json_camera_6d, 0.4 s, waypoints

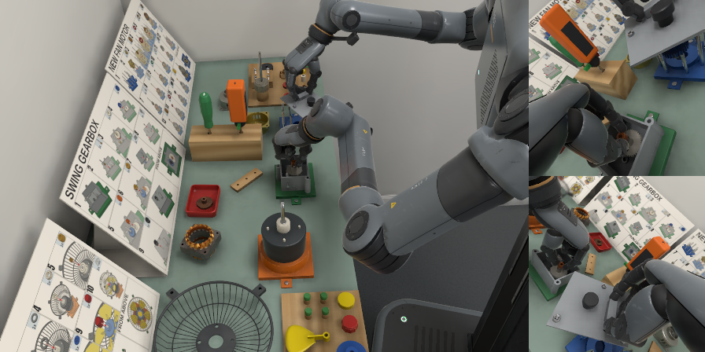R 98 -217 1314, 8 74 66, -92 30 -23, 11, tips 17 28 123, 26 69 125, 6 42 119, -14 43 57. L 73 -40 1270, 6 71 71, 83 36 -43, 1, tips 16 -34 123, 24 -58 125, 6 -44 67, -13 -42 60. Base. Camera 933, -6 -71 -70
{"right": {"position": [0.098, -0.217, 1.314], "rotation": [0.373, 0.595, -0.712, -0.925, 0.303, -0.231], "gripper": 0.011, "thumb": [0.017, 0.028, 0.123], "index": [0.026, 0.069, 0.125], "middle": [0.006, 0.042, 0.119], "ring": [-0.014, 0.043, 0.057]}, "left": {"position": [0.073, -0.040, 1.270], "rotation": [0.561, -0.608, 0.563, 0.826, 0.364, -0.430], "gripper": 0.001, "thumb": [0.016, -0.034, 0.123], "index": [0.024, -0.058, 0.125], "middle": [0.006, -0.044, 0.067], "ring": [-0.013, -0.042, 0.060]}, "base": [0.000, 0.000, 0.000]}

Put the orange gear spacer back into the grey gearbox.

{"right": {"position": [0.098, -0.217, 1.313], "rotation": [0.373, 0.595, -0.713, -0.925, 0.303, -0.231], "gripper": 0.000, "thumb": [0.020, 0.051, 0.116], "index": [0.024, 0.046, 0.117], "middle": [0.006, 0.041, 0.118], "ring": [-0.013, 0.043, 0.056]}, "left": {"position": [0.073, -0.035, 1.275], "rotation": [0.561, -0.608, 0.563, 0.826, 0.364, -0.430], "gripper": 0.000, "thumb": [0.017, -0.035, 0.123], "index": [0.024, -0.056, 0.124], "middle": [0.006, -0.044, 0.068], "ring": [-0.013, -0.042, 0.061]}, "base": [0.000, 0.000, 0.000]}
